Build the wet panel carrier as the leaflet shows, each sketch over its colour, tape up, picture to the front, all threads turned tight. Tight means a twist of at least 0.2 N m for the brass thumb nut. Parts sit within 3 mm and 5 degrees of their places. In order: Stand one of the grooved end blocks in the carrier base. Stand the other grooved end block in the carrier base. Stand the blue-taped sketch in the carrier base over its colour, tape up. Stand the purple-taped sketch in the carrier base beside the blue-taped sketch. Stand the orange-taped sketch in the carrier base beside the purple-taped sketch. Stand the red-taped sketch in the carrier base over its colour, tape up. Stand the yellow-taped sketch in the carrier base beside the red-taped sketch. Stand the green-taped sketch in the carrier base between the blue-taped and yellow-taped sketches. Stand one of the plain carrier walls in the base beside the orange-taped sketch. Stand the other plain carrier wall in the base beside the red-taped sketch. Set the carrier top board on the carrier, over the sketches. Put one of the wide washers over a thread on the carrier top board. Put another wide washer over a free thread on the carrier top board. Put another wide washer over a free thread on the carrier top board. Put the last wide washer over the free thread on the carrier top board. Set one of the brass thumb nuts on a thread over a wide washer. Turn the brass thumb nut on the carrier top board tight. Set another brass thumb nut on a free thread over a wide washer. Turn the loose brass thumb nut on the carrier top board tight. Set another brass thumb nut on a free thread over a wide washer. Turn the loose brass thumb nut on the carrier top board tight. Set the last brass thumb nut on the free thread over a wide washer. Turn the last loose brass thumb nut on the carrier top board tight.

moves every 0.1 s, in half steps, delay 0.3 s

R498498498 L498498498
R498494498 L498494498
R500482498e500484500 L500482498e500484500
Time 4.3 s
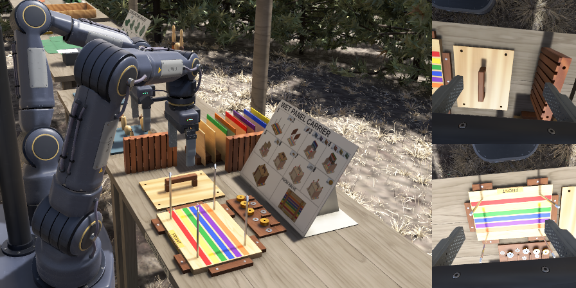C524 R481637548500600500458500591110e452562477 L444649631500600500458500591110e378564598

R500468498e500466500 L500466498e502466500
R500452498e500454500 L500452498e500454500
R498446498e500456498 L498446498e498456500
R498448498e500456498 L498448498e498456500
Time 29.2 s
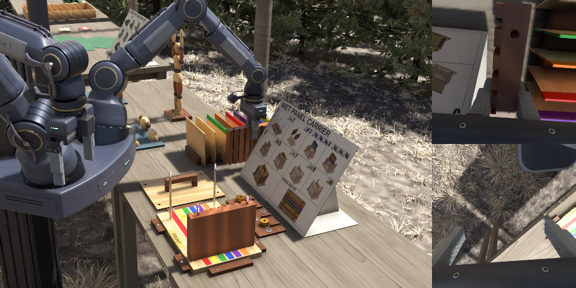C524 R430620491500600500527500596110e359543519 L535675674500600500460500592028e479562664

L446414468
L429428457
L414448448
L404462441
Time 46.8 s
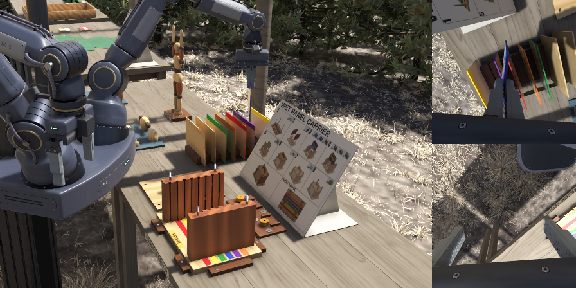C524 R430620490500600500527500596110e359543519 L532636686501600499400501509002e461548665

L444494388498578500500
L448492385498578498500
L452492385498578498500
L456494389500576498500
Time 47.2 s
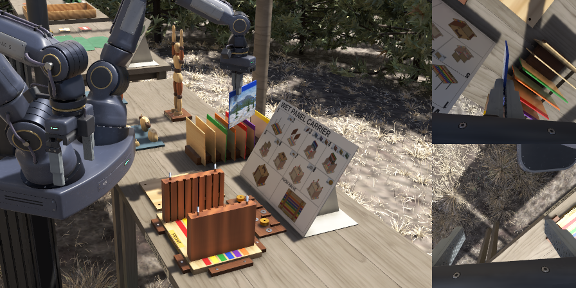C524 R430620490500600500527500596110e360543519 L520635666501600499416502555002e448541664

L458494387500578498500
L462494386500578498500
L466494384498576498500
L470494382498576498500
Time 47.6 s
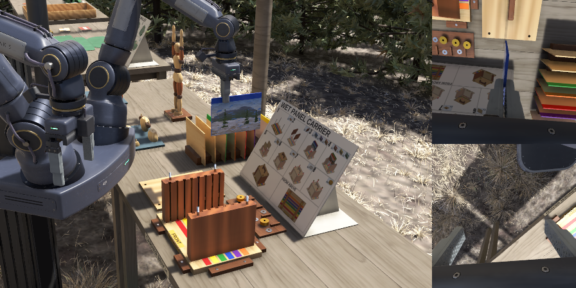C524 R430620490500600500527500596110e360543519 L509634639502600497467503594002e443539664

L471494380498576496500
L476494381500576496500
L478494381500576496500
L482494381500576496500
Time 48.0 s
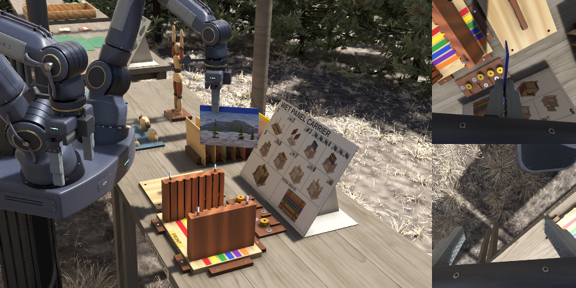C524 R430620490500600500527500596110e360543519 L502633614501600496523503597002e446539659

L482498385500574496500
L483518405498560498500
L487538429498544498500
L493544462498524498500
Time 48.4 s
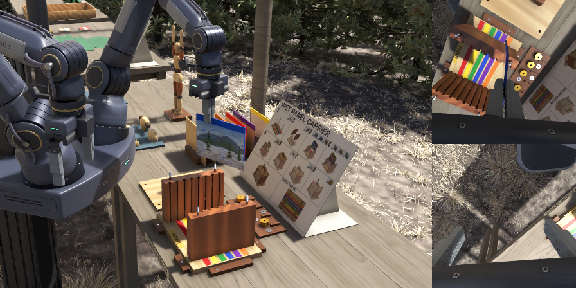C524 R430620490500600500527500596110e360543519 L497632589502600496571502570002e454541649

L497534486
L498518502
L498506504500500500500
hold
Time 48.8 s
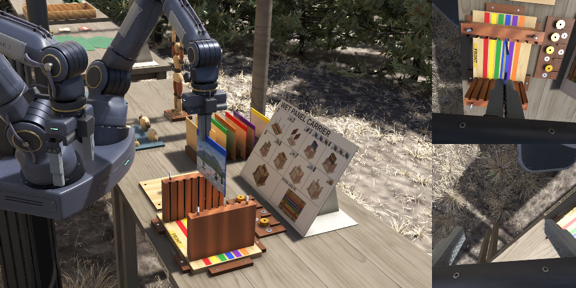C524 R430620490500600500527500596110e360543519 L495638573501600495591501542002e462545639

hold
hold
hold
L498498506
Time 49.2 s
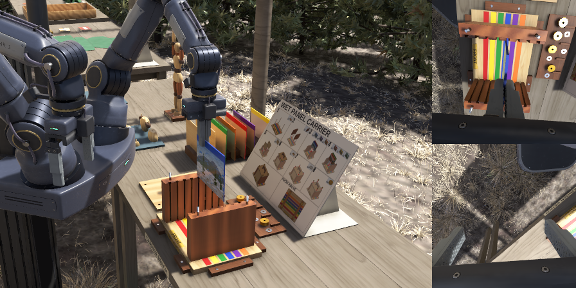C524 R430620490500600500527500596110e359543519 L495641573501600495591501542002e463545638

hold
hold
hold
hold
L498502502e506502506
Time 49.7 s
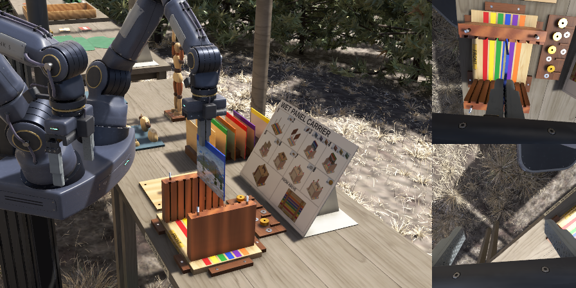C524 R430620490500600500527500596110e359543519 L495641573501600495591501542002e463545638

L498506504
L498508504500500498500
L498508504
L496508504
L497510508
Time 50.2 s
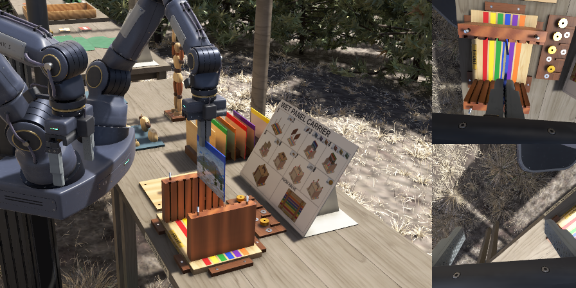C524 R430620490500600500527500596110e360543519 L495641574501600495591501542002e464546639

L496510506
L498510504
L498508502504500502500
L498508500
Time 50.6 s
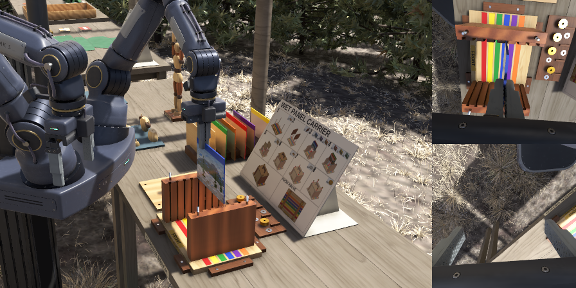C524 R430620490500600500527500596110e360543519 L495643574502600495591500542002e464546638

L500510498506500504500
L500510498
L500508498504500504500
L500506498504500502500
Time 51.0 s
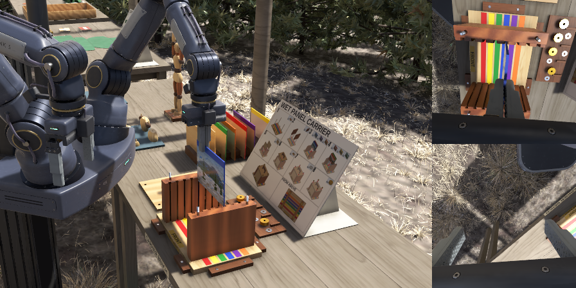C524 R430620490500600500527500596110e360543519 L495645574502600496591500542002e465547637

hold
hold
hold
L498512502
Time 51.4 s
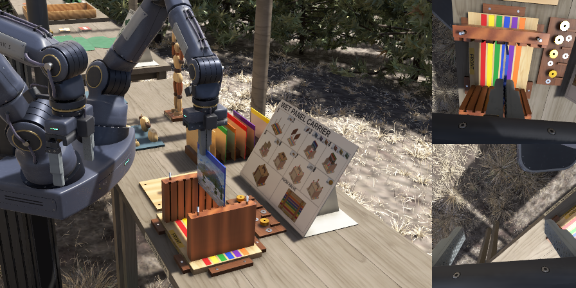C524 R430620490500600500527500596110e359543519 L496647573500600499591500542002e467548634

L498528502
L498550502
L498564502
L498574502
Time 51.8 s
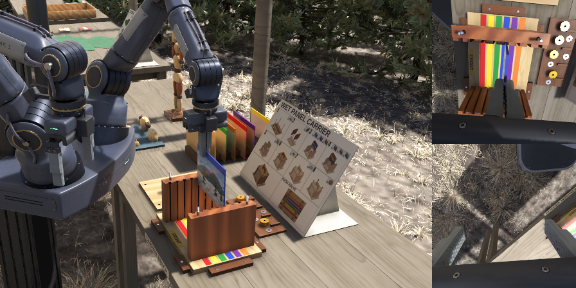C524 R430620490500600500527500596110e359543519 L496650573500600500591500542002e467549634

L498574502
L498568502
L498558502
L498542502
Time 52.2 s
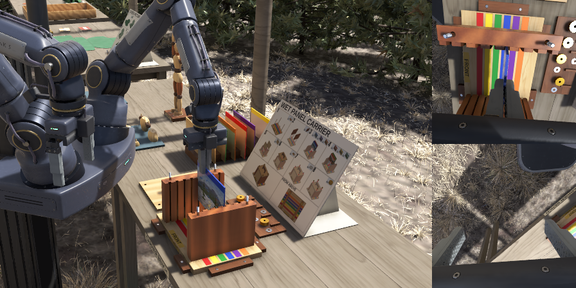C524 R430620490500600500527500596110e360543519 L496663573500600500591500542002e472553629

L498526502500500500511
L498510502
hold
hold
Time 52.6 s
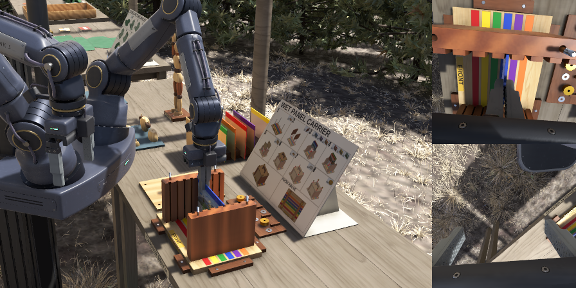C524 R430620490500600500527500596110e359543519 L496675573500600500591500542002e476558624

hold
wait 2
L498484502
L498466502
L501438508500496500500
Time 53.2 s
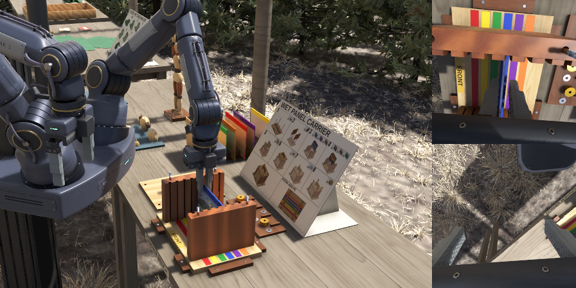C524 R430620490500600500527500596110e359543519 L496675573500600500591500542013e477559623

L503422520500488500500
L514428553498466500500
L524454586500442500511
L534478612500424502500
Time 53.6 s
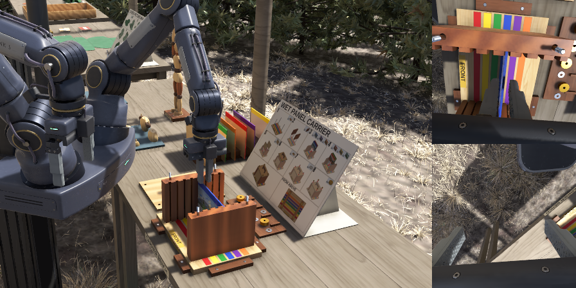C524 R430620490500600500527500596110e359543519 L496666574500600500590500544013e474556626

L537498622500416502500
L537508626500414500500
L537510626500412500500
L535510626500414500500
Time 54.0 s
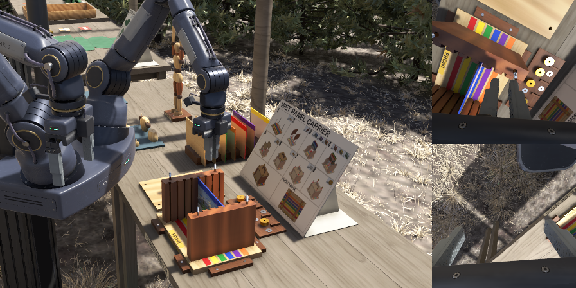C524 R430620490500600500527500596110e360543519 L500658588500600499569500572013e467548638

L537508624502414500500
L537508624502414500500
L537508624500414500500
L537510626500414500500
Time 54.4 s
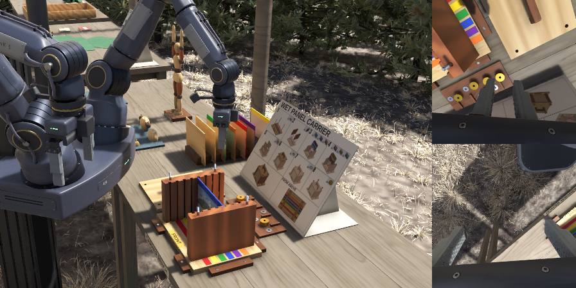C524 R430620490500600500527500596110e360543519 L509661618500600499506501600024e464546648

L537510626502414500500
L535508622502416500500
L535508624500414500500
L537508622500416500500
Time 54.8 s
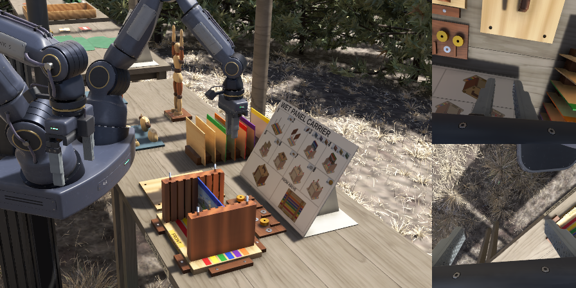C524 R430620490500600500527500596110e360543519 L516662640500600499452501588024e464547654

L537510626502414500500e530532528
L537510624502414498500
L535508620500418498500
L532506610500424500500
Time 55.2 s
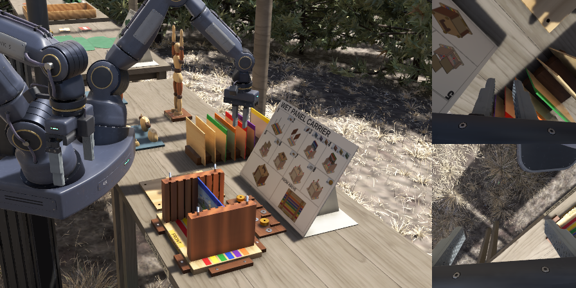C524 R430620490500600500527500596110e360543519 L525665669500600500407500536024e469551659

L529508600502430500500
L521506573502450500500
L511502547502468498500
L503498520500486498500
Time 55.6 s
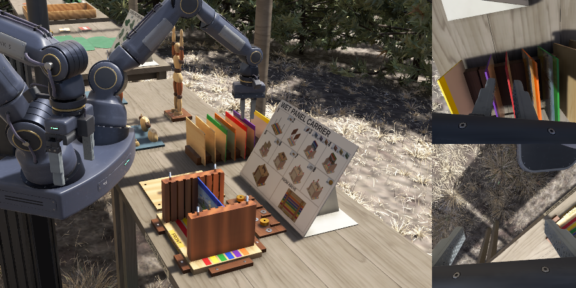C524 R430620491500600500527500596110e359543519 L532667694500600500402499479024e476560665

L500498506
hold
hold
hold
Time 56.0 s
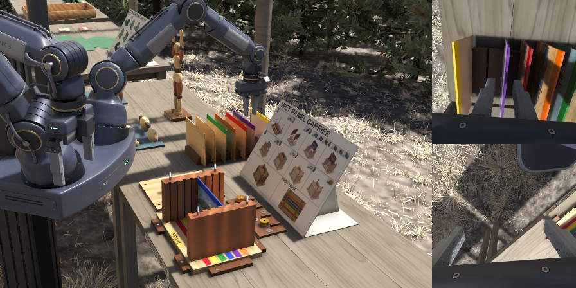C524 R430620491500600500527500596110e359543519 L535667703500600500409500458024e480565668

hold
L498498498
hold
L498498498
hold
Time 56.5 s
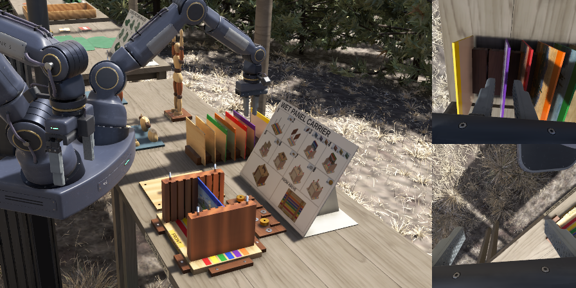C524 R430620491500600500527500596110e359543519 L535667702500600500409500459024e480565668

hold
L496508500
L496520500
L496536500
L498544498
L498538498
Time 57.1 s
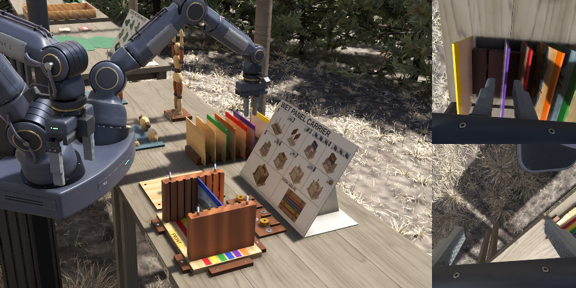C524 R430620491500600500527500596110e359543519 L535667702500600500409500459024e480565668

L498526500
L498512500
L498504500
hold
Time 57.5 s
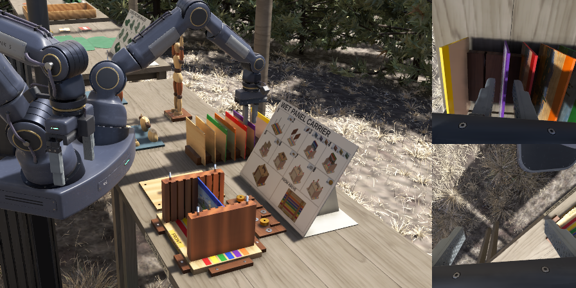C524 R430620491500600500527500596110e359543519 L535676702500600500409500459024e483569668

L498498500500500500476
hold
hold
hold
hold
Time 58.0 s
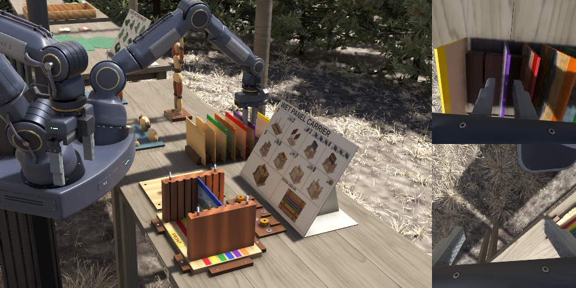C524 R430620491500600500527500596110e359543519 L535678702500600500409500459024e483570669

hold
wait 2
L498484500
L498468498
L498446498
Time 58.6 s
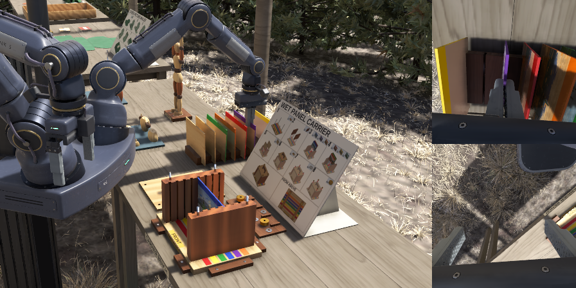C524 R430620491500600500527500596110e359543519 L535678702500600500409500459002e483570669

L496432500
L498416500
L498408498
L495402492500506500500
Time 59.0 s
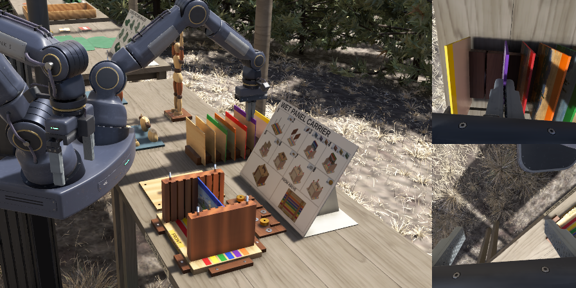C524 R430620491500600500527500596110e359543519 L535672702500600500409500459002e481567668

L493406482500514500500
L489408465500526500500
L484414445500538500500
L476430421500556500500
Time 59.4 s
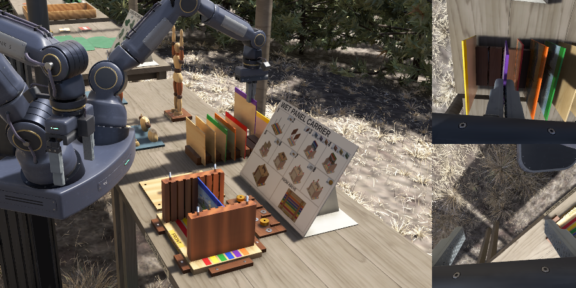C524 R430620491500600500527500596110e359543519 L535654701500600500408500460002e474559666

L471450404500568500500
L468468390498578500500
L465482380498584500500
L463488376498588498500
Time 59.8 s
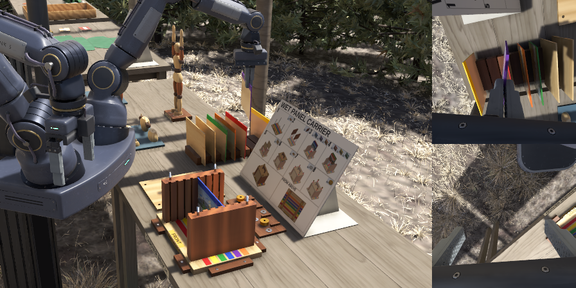C524 R430620491500600500527500596110e359543519 L531635688501600500400501493002e464549663

L463490378498588498500
L463490380500586498500
L465492380500584498500
L465490378498586498500
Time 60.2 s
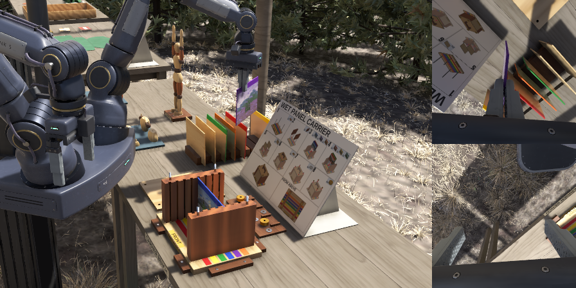C524 R430620490500600500527500596110e360543519 L524632663501600499415502552002e453542661

L464490382498586500500
L463490380500588498500
L465492380500586498500
L463492376500588496500
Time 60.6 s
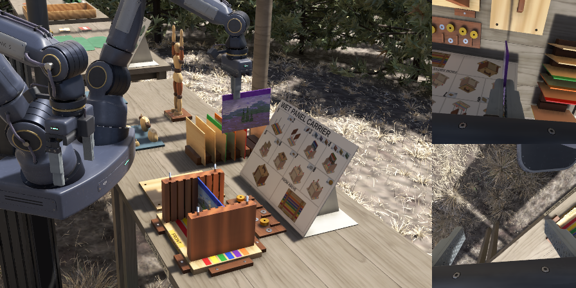C524 R430620490500600500527500596110e360543519 L517630637502600497462503592002e448540659

L463490378498586496500
L466490382498584496500
L465492380500586496500
L466498382500586496500
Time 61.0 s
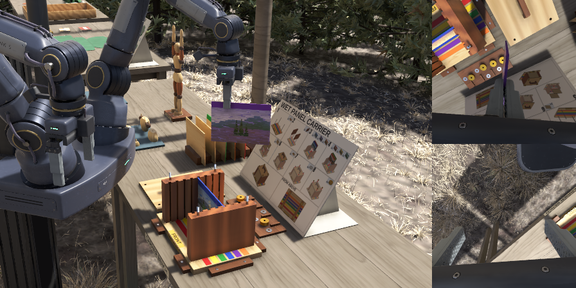C524 R430620490500600500527500596110e360543519 L510628612502600497524503597002e449539655

L466508386500582496500
L472538410500566498500
L482564441500542498500
L492562474498520498500
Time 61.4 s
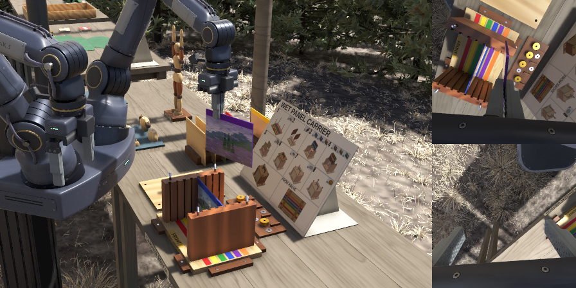C524 R430620490500600500527500596110e360543519 L503628587502600496576502565002e454541647

L496542494
L498520502
L498506504500500500500
hold
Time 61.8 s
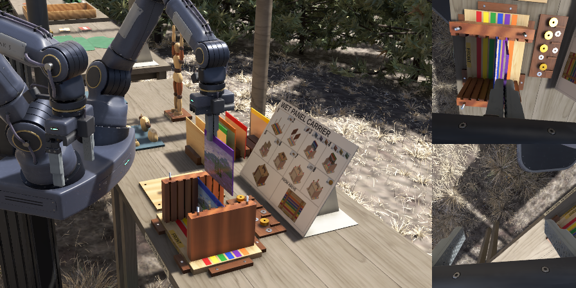C524 R430620490500600500527500596110e360543519 L500638575502600496591500542002e461545638

hold
hold
hold
L500498504
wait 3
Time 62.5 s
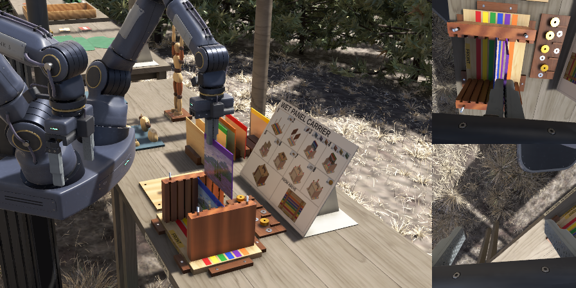C524 R430620490500600500527500596110e359543519 L500641575502600495591500542002e462545637

hold
L498502504
L498506504
L498510504
L498510502
L496508504
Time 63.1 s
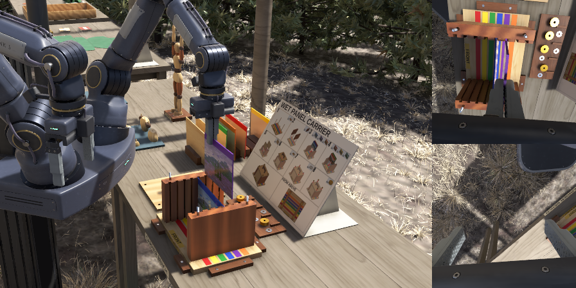C524 R430620490500600500527500596110e359543519 L500641576502600495591500542002e462545637

L494508506
L496508506
L498508504
L498510502502500502500
